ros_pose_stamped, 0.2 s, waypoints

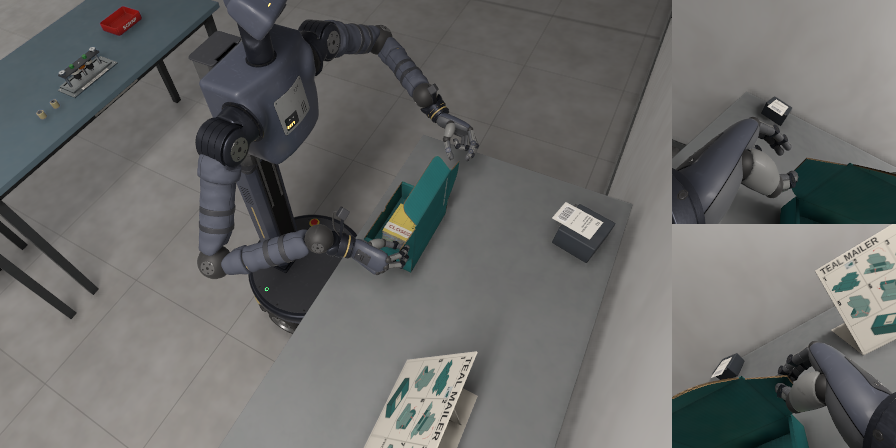R 531 -158 182, 44 79 -42, 88 -48 0, 0, tips 15 42 122, 23 54 124, 3 56 124, -10 43 56, -22 42 51. L 537 205 182, 38 -82 -42, -91 -42 0, 31, tips 15 -24 124, 24 -70 125, 6 -70 126, -10 -40 66, -21 -39 60. Base. Camera 805 -760 1255, -36 45 -82, 86 51 -10
right_pose: {position: {x: 0.5309, y: -0.1580, z: 0.1825}, orientation: {x: -0.726, y: -0.429, z: -0.463, w: 0.274}}
right_gripper: {position: 0.0000}
right_thumb: {thumb_x: 0.0151, thumb_y: 0.0424, thumb_z: 0.1219}
right_index: {index_x: 0.0226, index_y: 0.0538, index_z: 0.1240}
right_middle: {middle_x: 0.0033, middle_y: 0.0561, middle_z: 0.1240}
right_ring: {ring_x: -0.0101, ring_y: 0.0431, ring_z: 0.0559}
right_little: {little_x: -0.0221, little_y: 0.0421, little_z: 0.0507}
left_pose: {position: {x: 0.5373, y: 0.2049, z: 0.1823}, orientation: {x: 0.710, y: -0.455, z: 0.453, w: 0.290}}
left_gripper: {position: 0.0311}
left_thumb: {thumb_x: 0.0148, thumb_y: -0.0239, thumb_z: 0.1245}
left_index: {index_x: 0.0240, index_y: -0.0698, index_z: 0.1254}
left_middle: {middle_x: 0.0065, middle_y: -0.0703, middle_z: 0.1257}
left_ring: {ring_x: -0.0101, ring_y: -0.0400, ring_z: 0.0663}
left_little: {little_x: -0.0210, little_y: -0.0389, little_z: 0.0597}
base: {forward: 0.0000, left: 0.0000, turn_left: 0.000}

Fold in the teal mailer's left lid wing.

right_pose: {position: {x: 0.5311, y: -0.1579, z: 0.1818}, orientation: {x: -0.727, y: -0.428, z: -0.462, w: 0.274}}
right_thumb: {thumb_x: 0.0205, thumb_y: 0.0627, thumb_z: 0.1120}
right_index: {index_x: 0.0210, index_y: 0.0450, index_z: 0.1199}
right_middle: {middle_x: 0.0048, middle_y: 0.0422, middle_z: 0.1161}
right_ring: {ring_x: -0.0102, ring_y: 0.0433, ring_z: 0.0558}
right_little: {little_x: -0.0217, little_y: 0.0421, little_z: 0.0506}
left_pose: {position: {x: 0.5377, y: 0.2035, z: 0.1821}, orientation: {x: 0.710, y: -0.455, z: 0.453, w: 0.289}}
left_gripper: {position: 0.0312}
left_thumb: {thumb_x: 0.0149, thumb_y: -0.0242, thumb_z: 0.1245}
left_middle: {middle_x: 0.0065, middle_y: -0.0702, middle_z: 0.1257}
left_ring: {ring_x: -0.0101, ring_y: -0.0400, ring_z: 0.0660}
left_little: {little_x: -0.0207, little_y: -0.0389, little_z: 0.0599}
base: {forward: 0.0001, left: 0.0000, turn_left: 0.000}
